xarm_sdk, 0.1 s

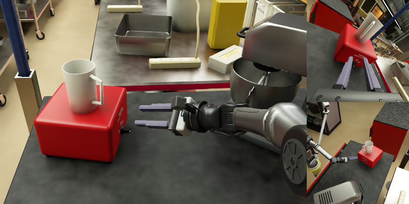R 525 113 155, 63 69 -36, 75 -40 53, 30. Camera -65 215 604, 81 -18 -56, -20 -98 2
arm.set_servo_cartesian([524.9, 113.3, 155.4, 124.4, -49.7, 110.1])
arm.set_gripper_position(314)

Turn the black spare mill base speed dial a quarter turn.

arm.set_servo_cartesian([531.4, 103.8, 118.4, 117.3, -42.1, 113.7])
